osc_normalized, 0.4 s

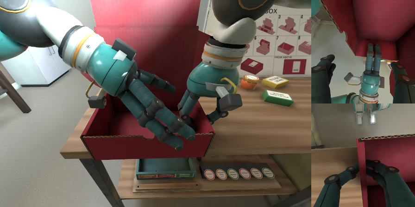R 396 -120 40, 1 4 -100, 5 100 4, 6, tips 0 -13 144, 12 10 145, -12 10 145. L 372 -51 117, -12 -81 -57, 99 -9 -8, 126, tips 0 75 145, 12 -74 147, -12 -74 147. Base. Head -4 37. Camera 195 -6 257, 80 -6 -60, -7 -100 0

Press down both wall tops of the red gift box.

[0.000, 0.000, 0.000, 0.000, 0.000, 0.000, 0.99, 0.000, 0.000, 0.000, 0.000, 0.000, 0.000, 0.000, 0.000, 0.000, -0.001, 0.053, 0.004, 0.100, -0.018, 0.005, -1.00, 0.000, 0.000, 0.000, 0.000, 0.000, 0.000, 0.000, 0.000, 0.000, 0.000, 0.000, 0.000, 0.000, 0.000]
